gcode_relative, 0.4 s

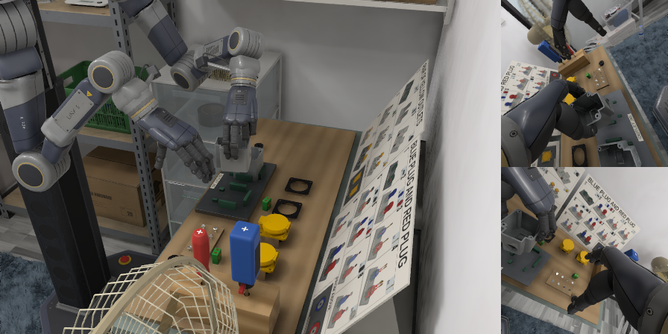R 414 -173 205, 4 0 -100, 100 0 4, 96, tips 15 -12 123, 21 106 124, 4 106 125, -13 107 122, -28 104 102. L 462 -3 170, -1 1 -100, -19 98 1, 61, tips 16 -9 124, 24 -85 126, 7 -85 125, -10 -42 56, -22 -42 51. Base. Camera 806 -897 743, -27 79 -55, 95 31 -1

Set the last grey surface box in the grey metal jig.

T1 G91 G1 X0.1 Y-0.4 Z-0.1
T2 G91 G1 X-1.9 Y-20.9 Z-35.6 A-0.1 B-0.4 C-9.9 S46.1
